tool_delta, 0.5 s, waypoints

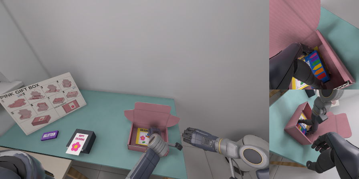R 295 565 240, 9 87 49, -94 -9 32, 40, tips 15 20 125, 21 74 125, 4 74 125, -12 75 122, -28 77 109. L 132 689 296, 0 100 2, -17 2 -99, 96, tips 15 14 122, 21 -105 124, 4 -106 126, -12 -107 121, -27 -104 103. Base. Camera 1448, 0 66 75, 100 0 0

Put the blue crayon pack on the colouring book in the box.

R500500500500500500501t500500500i500501500r500500500l500501500 L499500469t500499500i500499500m500499499r500500500l500498499 B500500500
